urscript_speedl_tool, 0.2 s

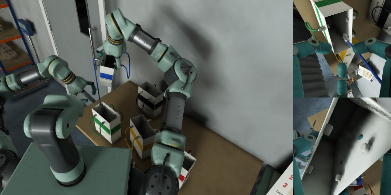R -127 464 742, -18 89 42, 98 22 -4, 68, tips 0 -49 146, 35 21 146, -28 23 144. L -238 663 686, 49 87 10, 29 -27 92, 40, tips 0 28 133, 24 -14 133, -24 -14 133. Base. Camera 1801, 4 68 73, 100 -6 0

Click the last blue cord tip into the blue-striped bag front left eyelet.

speedl(in_tool([0.000, 0.000, 0.000, 0.00, 0.00, 0.00]), a=5) # right
rq_move(160) # right
set_thumb([0.000, 0.000, 0.000]) # right
set_index([0.000, 0.000, 0.000]) # right
set_middle([0.000, 0.000, 0.000]) # right
speedl(in_tool([-0.003, 0.010, 0.052, -0.10, 0.02, -0.02]), a=5) # left
rq_move(183) # left
set_thumb([0.000, 0.000, 0.000]) # left
set_index([0.000, 0.000, 0.000]) # left
set_middle([0.000, 0.000, 0.000]) # left
set_base([0.000, 0.000, 0.00])
